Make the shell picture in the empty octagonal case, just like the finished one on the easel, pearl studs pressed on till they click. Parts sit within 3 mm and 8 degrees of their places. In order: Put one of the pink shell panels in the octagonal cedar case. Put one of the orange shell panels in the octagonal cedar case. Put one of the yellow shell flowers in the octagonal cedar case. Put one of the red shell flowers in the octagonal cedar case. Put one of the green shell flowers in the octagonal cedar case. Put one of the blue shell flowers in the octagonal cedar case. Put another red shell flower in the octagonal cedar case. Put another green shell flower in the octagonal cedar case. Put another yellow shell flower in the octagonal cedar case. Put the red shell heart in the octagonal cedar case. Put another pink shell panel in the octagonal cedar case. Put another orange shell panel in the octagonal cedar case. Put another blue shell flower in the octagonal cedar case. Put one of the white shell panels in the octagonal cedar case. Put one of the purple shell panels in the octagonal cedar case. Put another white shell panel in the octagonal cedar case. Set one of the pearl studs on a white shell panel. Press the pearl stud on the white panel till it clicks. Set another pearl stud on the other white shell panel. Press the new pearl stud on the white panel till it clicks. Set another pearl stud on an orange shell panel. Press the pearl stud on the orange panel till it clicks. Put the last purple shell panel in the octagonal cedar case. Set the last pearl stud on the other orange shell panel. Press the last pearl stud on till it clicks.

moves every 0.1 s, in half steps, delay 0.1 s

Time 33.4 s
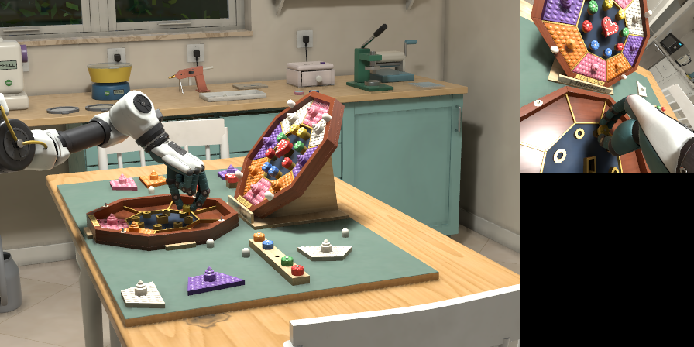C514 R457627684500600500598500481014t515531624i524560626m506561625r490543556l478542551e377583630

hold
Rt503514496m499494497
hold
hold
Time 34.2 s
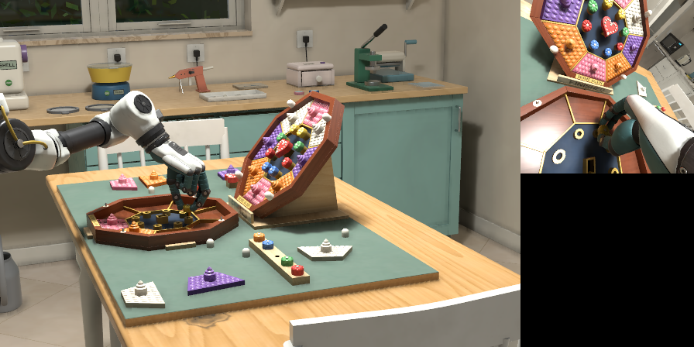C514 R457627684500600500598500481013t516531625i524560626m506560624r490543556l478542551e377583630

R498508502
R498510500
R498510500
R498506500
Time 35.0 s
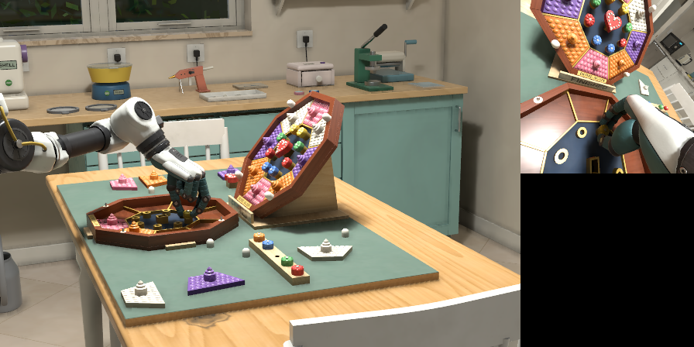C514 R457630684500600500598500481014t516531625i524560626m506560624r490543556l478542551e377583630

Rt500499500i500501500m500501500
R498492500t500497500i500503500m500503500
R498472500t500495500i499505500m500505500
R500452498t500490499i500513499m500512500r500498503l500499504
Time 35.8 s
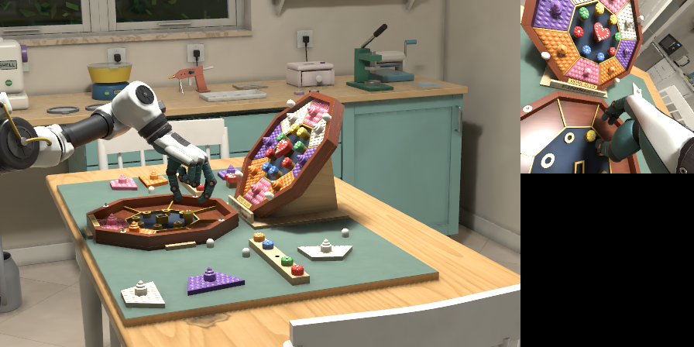C514 R461620679500600500598500481035t515521624i524572626m506571625r490541561l478540556e384581621

R557492407r500500502l500500502
R559494405r500500502
R557496405r500500502
R557496407m501500500r500500502l501500501
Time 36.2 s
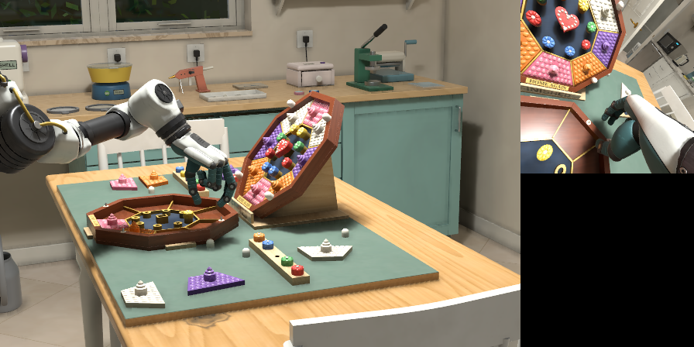C514 R473619659500600500598500481034t515522624i524572626m506571625r490541563l478540558e396570600

R557496407r500500502
R559496407r500500502l501500501
R559496407
R557496407
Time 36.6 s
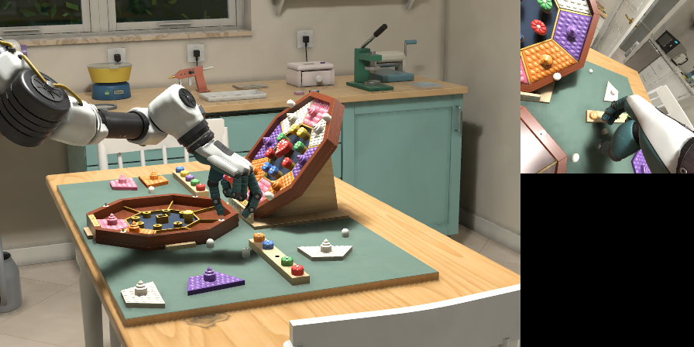C514 R485619640500600500598500481034t515522624i524572626m507571625r490540565l479540559e407552584

R559496405
R559496407
R559494407
R557496407
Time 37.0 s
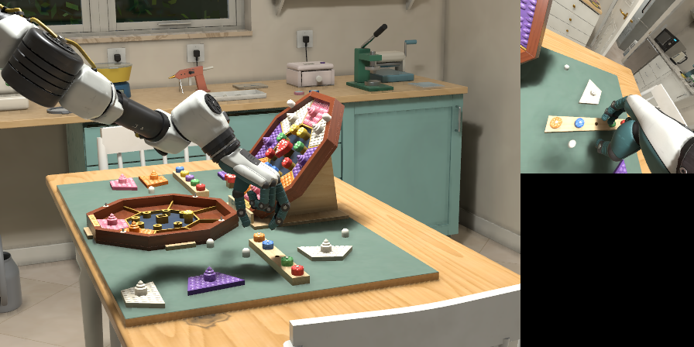C514 R497619620500600500598501481034t515522624i524572626m507571625r490540566l479540559e413537579

R555508408
R550524416
R532538442
R516542470
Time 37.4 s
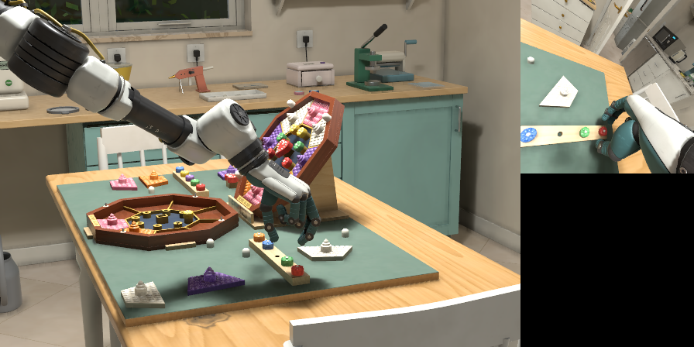C514 R509622602500600501598501481034t515522624i524572626m507571625r490540566l479540559e413543583

R503528492
hold
R496498503
hold
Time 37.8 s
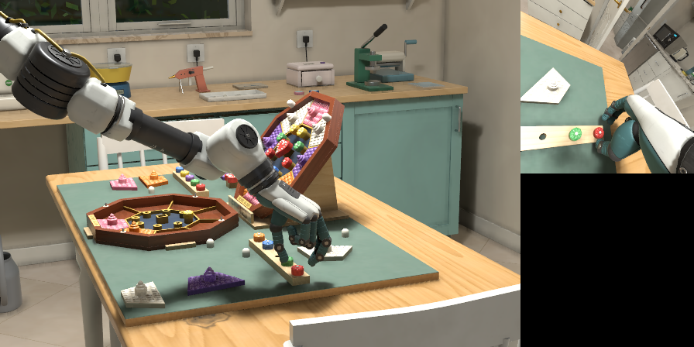C514 R510627599500600500598500481034t515522624i524572626m507571625r490540566l479540559e412547587

hold
hold
hold
R494494503
hold
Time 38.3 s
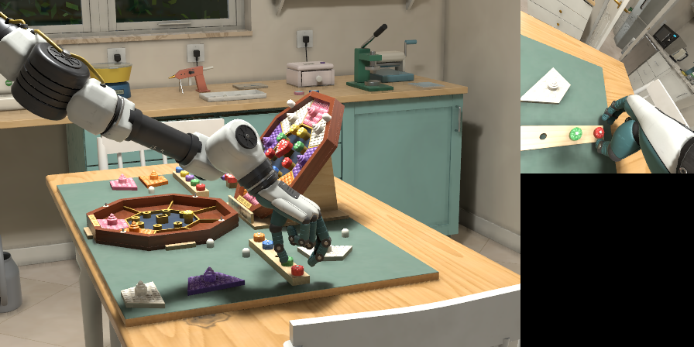C514 R510628600500600500598500481034t515522624i524572626m507571625r490540566l479540559e412548587

hold
hold
R498506502t500505500i500493500m500495500
R496518501
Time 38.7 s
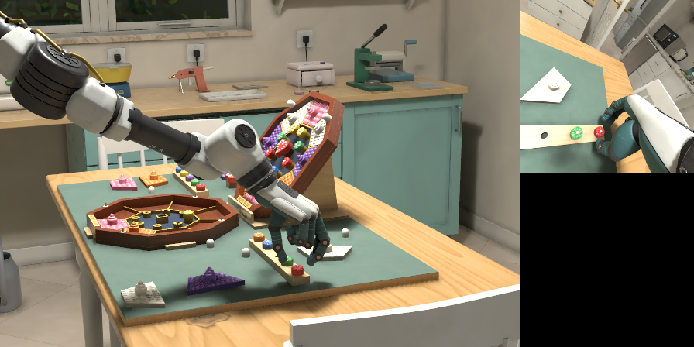C514 R510628600500600500598500481033t515523624i524571626m507571625r490540566l479540559e412548587

R496520503t500505500i500493500m500495500
R496512501t500504500i500493500m500495500
R496504501t500504500i500493500m500495500
Rt500504500i500493499m500495500
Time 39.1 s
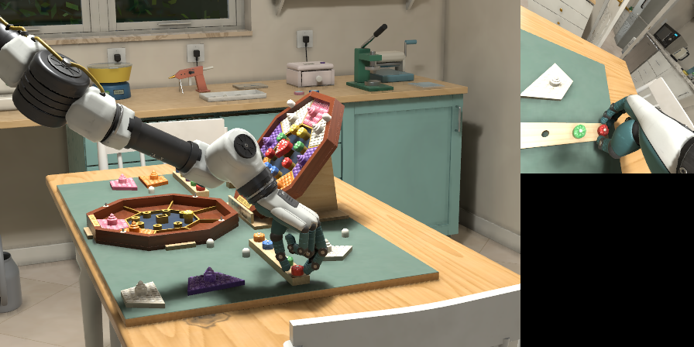C514 R510632600500600500598500481019t515529624i524561626m507564626r490540566l479540559e411552590

Rt500504500i500498499m500494500
Rt500499500m500494500
Rt500504499i499496499m499498499
Rt500509498i499493499m499497498r500500498l500500499
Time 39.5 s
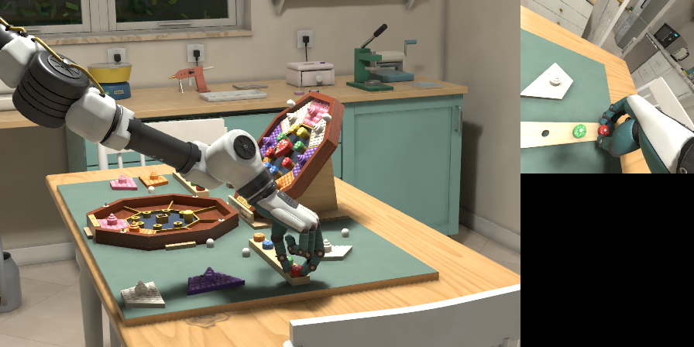C514 R510632600500600500598500481016t515529625i524560626m507560626r490540566l479540559e411552590

Rt501514496i498492498m499496497r500500497l500500497
R496492501t501510497i499494498m500496498
R498472500r500500497
R496448501500502500500t501508498i499493498r500500497l501501498
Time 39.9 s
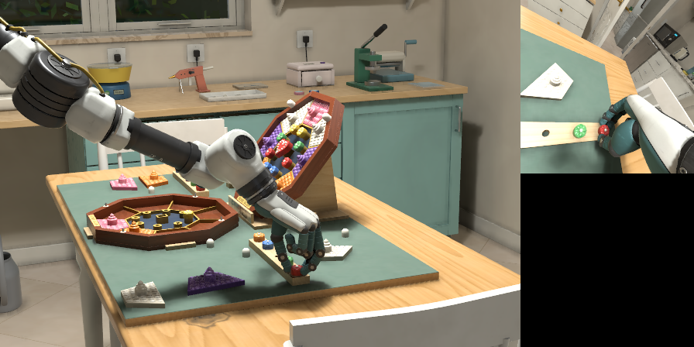C514 R510630600500600500598500481014t515531624i524559626m506561625r490540563l479540557e411550589

R484436514500506500500l501501498
R467438532500512500500i498494498r500500497l501501498
R446456555500518500500t501510497l500500498
R432474572500522500500t501511497i498494498m500496498r500501497l500500498
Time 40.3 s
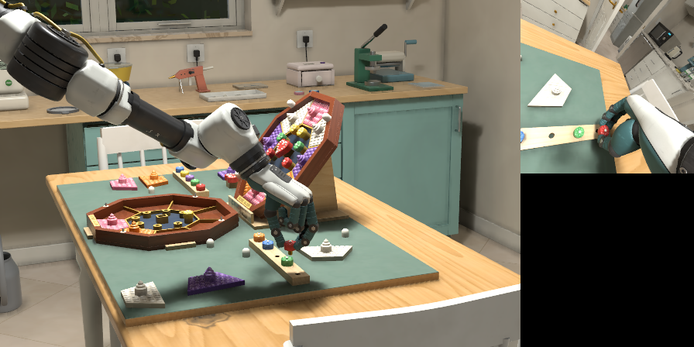C514 R504620605500600500596500473014t515530624i524558625m506561625r490540559l479541554e414536579

R425488579500520500500t501513496m500495497l500500498
R425492579500516500500i499494498m500494497r500501498l500501498
R423496580500512502500
R423496580r499501499
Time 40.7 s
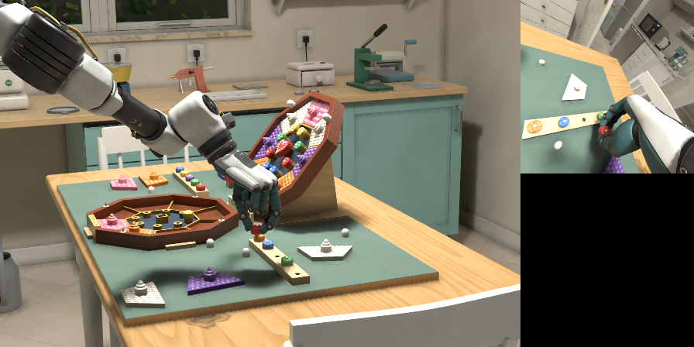C514 R489618621501600500592499462013t515531624i524558626m506561625r490541557l478541552e411539578

R422498582500500500500l500501499
R425498581500494500500
R425498579500492500500r500501499
R425498579500488502500
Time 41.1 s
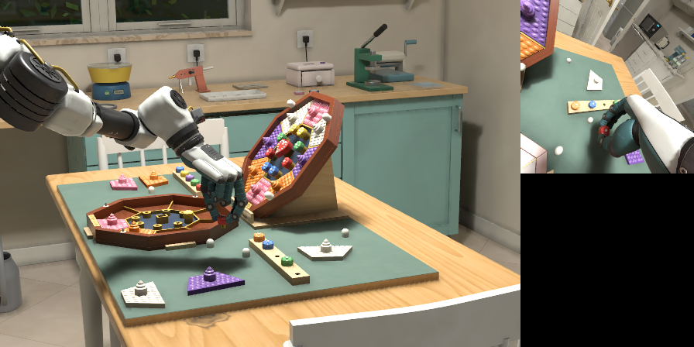C514 R476618635501600500593499463013t515531624i524558626m506561625r490542556l478542551e404551581

R425498581500486502500
R427498581500486500500
R425498581500486500500
R425500579500486500500
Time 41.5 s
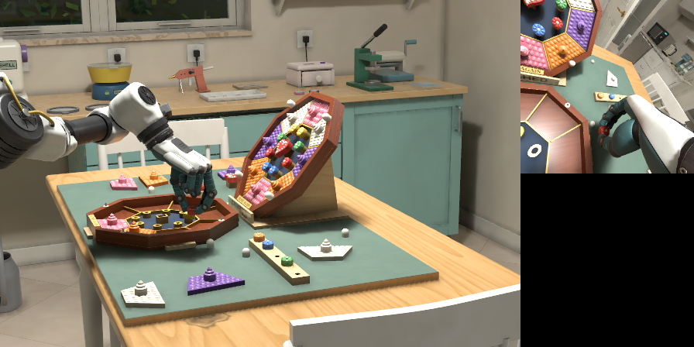C514 R459618654500600500596500473013t515531624i524558626m506561625r490543556l478542551e387572594

R425502579500488500500
R427508577500490500500
R439524562
R458538545
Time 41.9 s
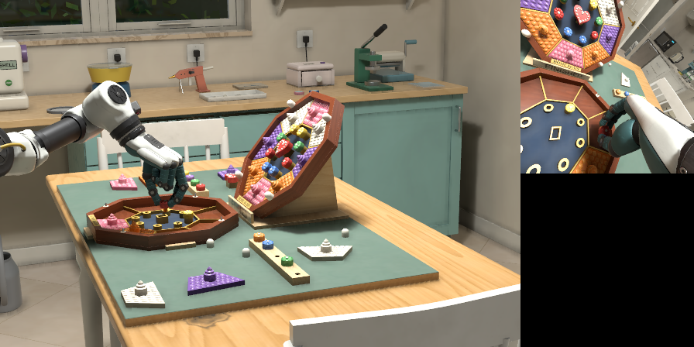C514 R446620667501600500598499480013t515531624i524558626m506561625r490543556l478542551e374582607

R477536523502498500500
R493524509
R500512500
hold
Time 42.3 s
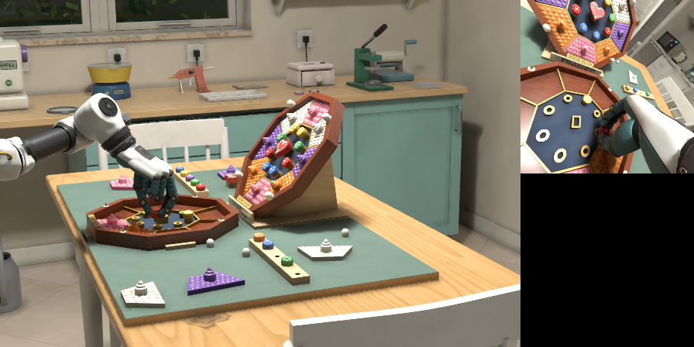C514 R442626671500600500598500481013t515531624i524558625m506561625r490543556l478542551e366585614

hold
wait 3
R500498500
hold
hold
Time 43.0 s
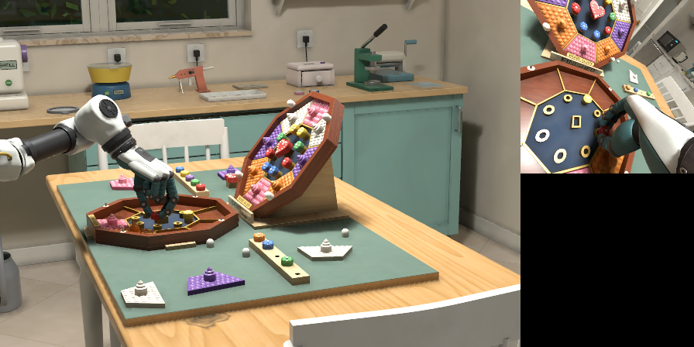C514 R442627671500600500598500481013t515531624i524558626m506561625r490543556l478542551e366585614

hold
R500498502
R501498504
R501500504
R499506504
R498510502
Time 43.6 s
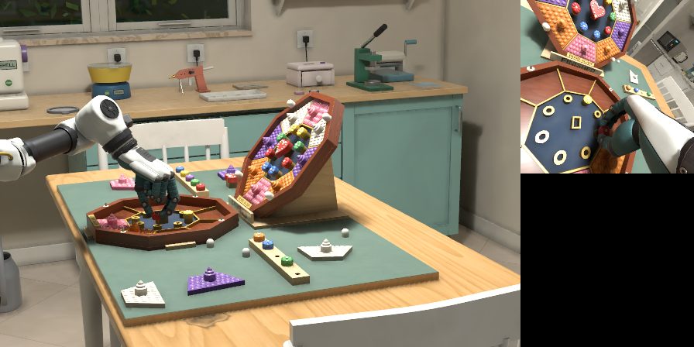C514 R442627672500600500598500481013t515531624i524558626m506561625r490543556l478542551e366585615

R498510502
R498508502
R498508502
hold
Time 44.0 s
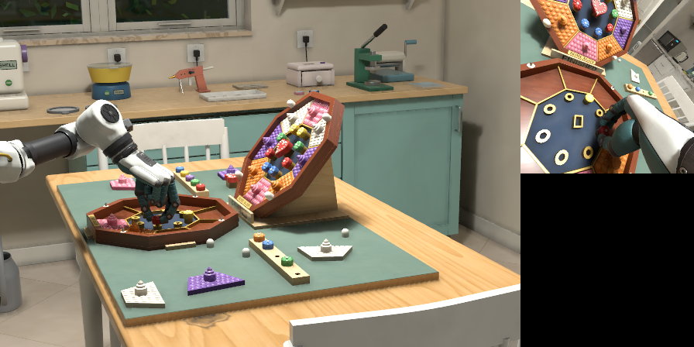C514 R442630672500600500598500481013t515531624i524558626m506561625r490543556l478542551e365585615

R500502500
hold
hold
hold
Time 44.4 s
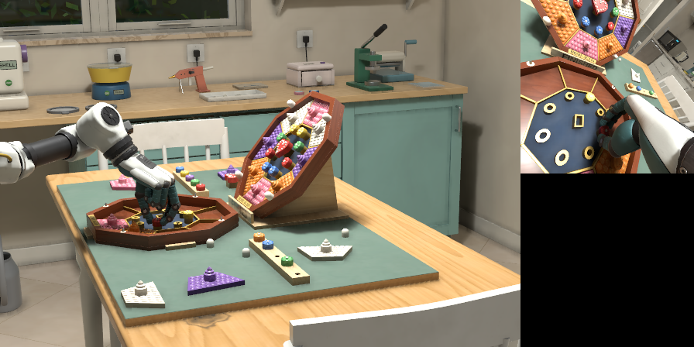C514 R442630672500600500598500481013t515531624i524558625m506561625r490543556l478542551e365585615

R498496502t500506499i499497499m500497499
Rt500499500i500499500m500499500
Rt500498500i500502500m500502500
R500492502t500496500i500505500m500504500
R498472502t500491500i501514500m500510500r500499502l500499501
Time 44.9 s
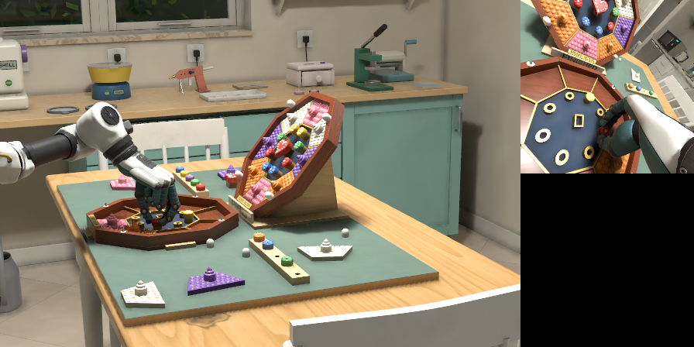C514 R442630672500600500598500481017t515529624i524559626m506562625r490543556l478542551e365585615

R502452498i500514500m500510500r500497503l501498505
R516444484498502500500t500496500i500509500m500506500r500498506l500498503
R537450467r500499504l501498505
R558466447500504500500i499499500l500499504
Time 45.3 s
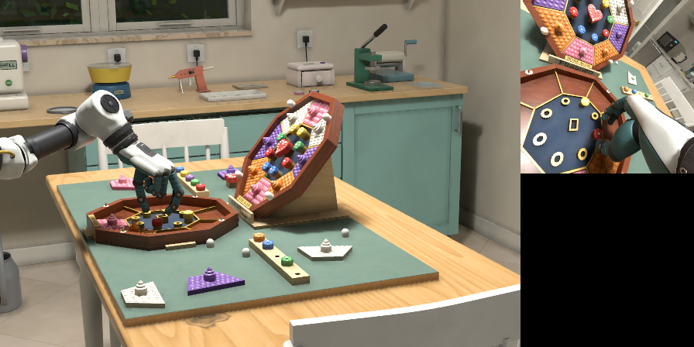C514 R444623670501600500598499480036t515521624i524572626m507572625r490540559l478540554e368584613

R572482431500506500500r500500502l501499504
R579492426500508500500r500500502l500500502
R579496426500508500500r500500502l501500502
R579496426500506500500r500500502
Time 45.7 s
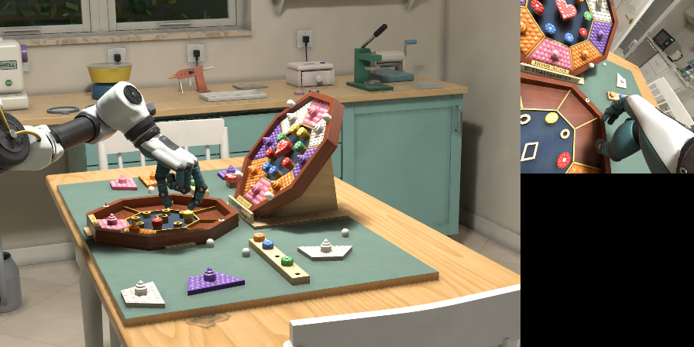C514 R457619657500600500597500477034t515522624i523571626m507572625r490540563l479539558e385575598

R579496426500506500500r500500502
R581496426500506500500r500500502
R581496426498506500500
R579496426498506500500
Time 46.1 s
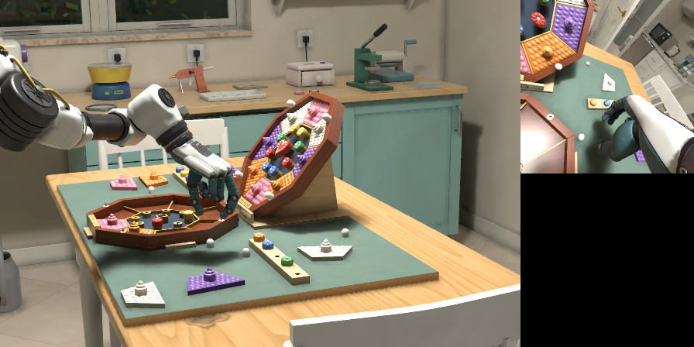C514 R474619642500600500596500472034t515522624i523571626m507572625r490540565l479539560e401558584

R579496426500508498500
R579496426500508498500
R579498426500506500500
R578508428500506500500
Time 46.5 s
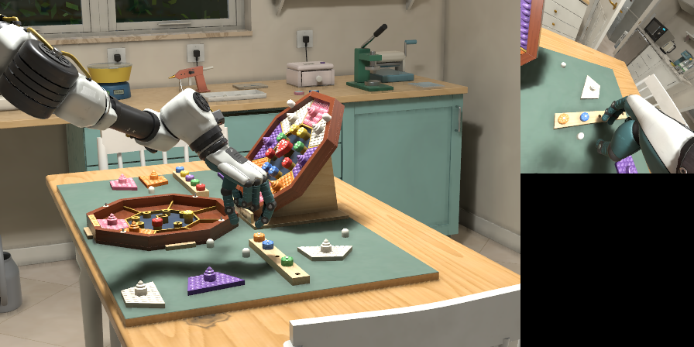C514 R493619624500600500594500467034t515522624i523571626m507572625r490540566l479539560e411544581

R572522433498506498500
R549538452498504498500
R523542477
R505528495
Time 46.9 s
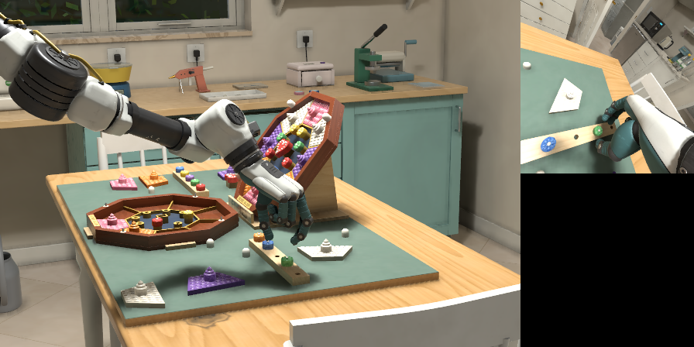C514 R506625612500600500593500464034t515522624i523571626m507572625r490540566l479539560e411552590

R498510502
hold
hold
hold
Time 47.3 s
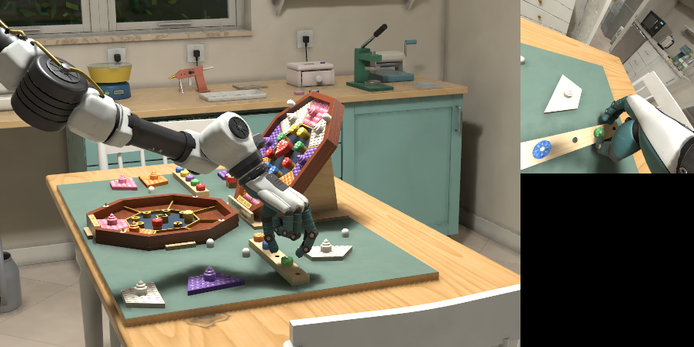C514 R506627612500600500593500464034t515522624i523571626m507572625r490540566l479539560e410553591

R496508501t500505500i500494500m500495500
R496520501
R496520501t500505500i500494500m500495500
R496512501t500504500i500494500m500495500
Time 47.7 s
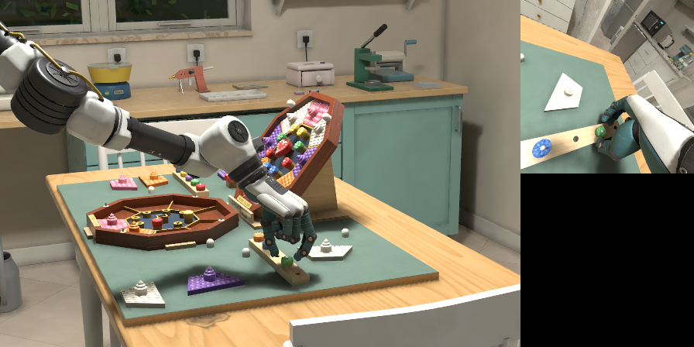C514 R506630611500600500593500464026t515526624i523566626m506567625r490540566l479539560e409556594

R498504502t500504500i500494500m500495500
Rt500504500i500494500m500495500
Rt500504500i500494500m500495500
Rt500499500i500499499m500495500
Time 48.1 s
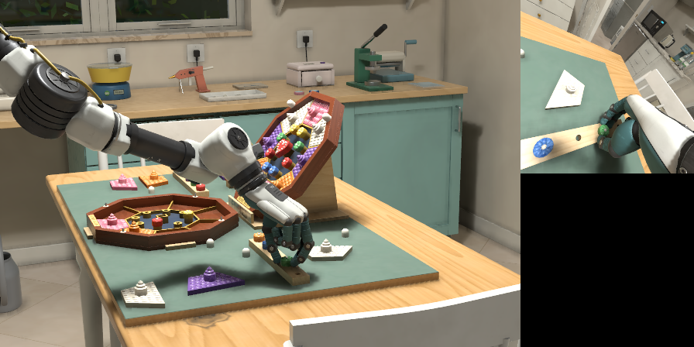C514 R506632612500600500593500464017t515529625i524561626m506562625r490540566l479539560e409557595

Rt500501500i500497499m500499500
Rt501507498i499495498m500499499l500500499
R496496501t501513497i499493498m500497498r500500497l500500497
R496492501t501512497i499494498
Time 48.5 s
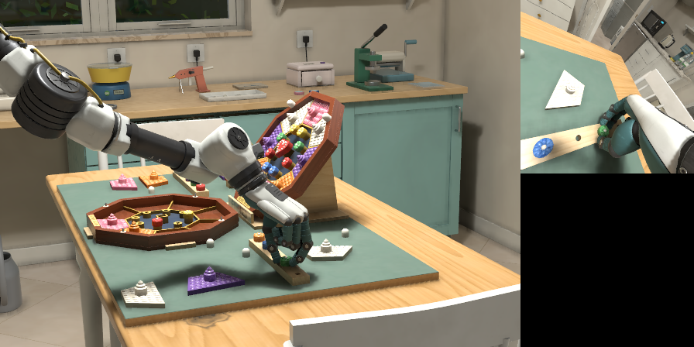C514 R506632612500600500593500464016t515529625i524559626m507560625r490540566l479539559e409557595

R498472500r500500497
R498450502m499496498r500500497l501501497
R484436516
R467438536r500500497
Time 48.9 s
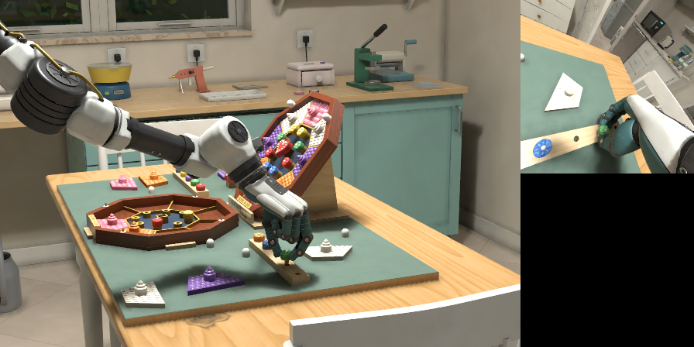C514 R506626612501600500593499464014t514530624i524559626m506560625r490540562l479540556e411550588

R445456561t502511497i499494498r500500497l500500498
R431474580t502512496i499493498m500496498l500500498
R424488589t502513496i498492498m500495498r500501497l500500498
R423494591t502513496l500501498
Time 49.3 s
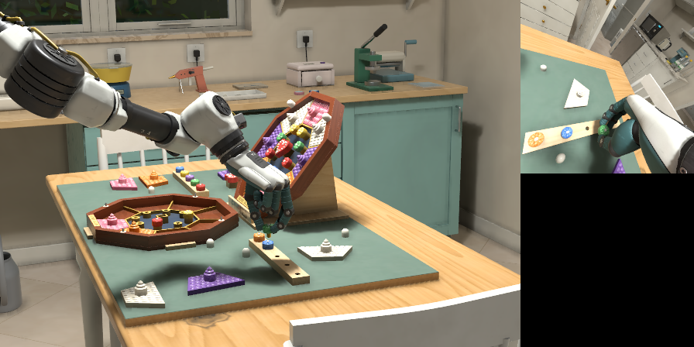C514 R496619622501600500593499464014t515531624i524559626m506560625r490540559l479540553e410547583

R423498593
R423498591r499501499
R423498591
R423498591
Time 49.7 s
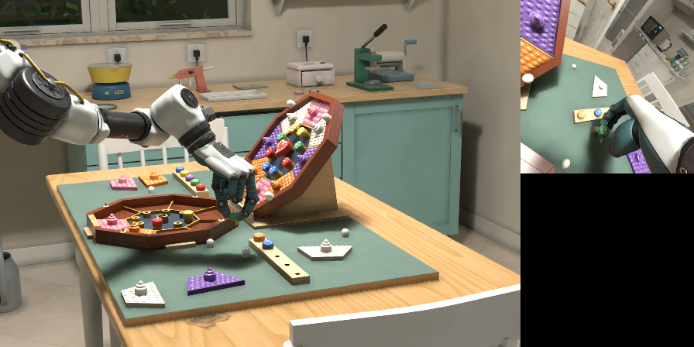C514 R479618643501600500593499464014t515531624i524559626m506560625r490541557l478541551e400564593

R423498591i499491497r500502499l500501499
R423500591
R424502589
R426508585
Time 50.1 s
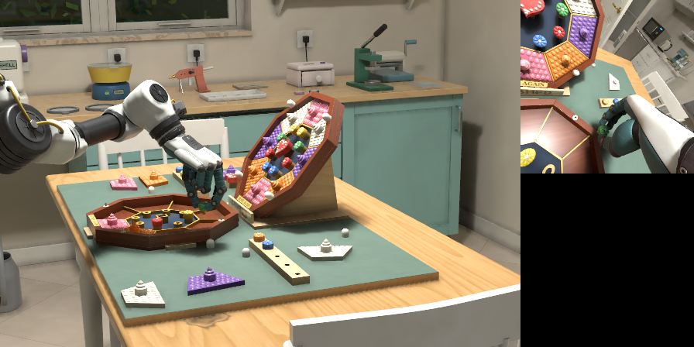C514 R463619661501600500593499464013t515531624i525559626m506560625r490543556l478542551e386579611

R440524571
R457538551
R476536527
R491524509
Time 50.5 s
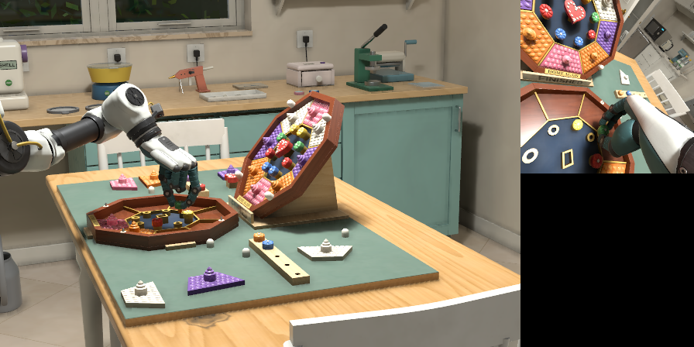C514 R452624674500600499593500464013t515531624i525559626m506560625r490543556l478542551e375584624

R500510500
hold
hold
hold
